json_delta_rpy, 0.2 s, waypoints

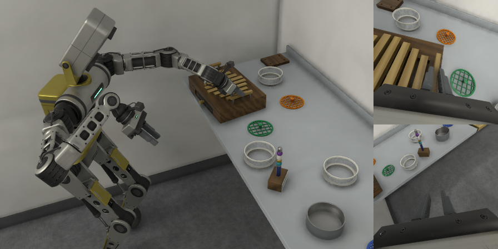R 438 -241 249, 67 6 -74, 9 -100 0, 26. L 663 278 121, 56 44 -70, 62 -78 1, 12. Base. Camera 906 -1291 1174, -25 75 -61, 96 25 -8

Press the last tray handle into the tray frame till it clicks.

{"right": {"position": {"x": 3.1, "y": 1.0, "z": -0.6}, "rotation": {"roll": -0.1, "pitch": 0.2, "yaw": 0.0}}, "left": {"position": {"x": 0.2, "y": 0.1, "z": 0.2}, "rotation": {"roll": -0.6, "pitch": 1.4, "yaw": -0.1}, "grip": 0.00}, "base": {"forward": 0.4, "left": 0.1, "turn_left": 0.0}}
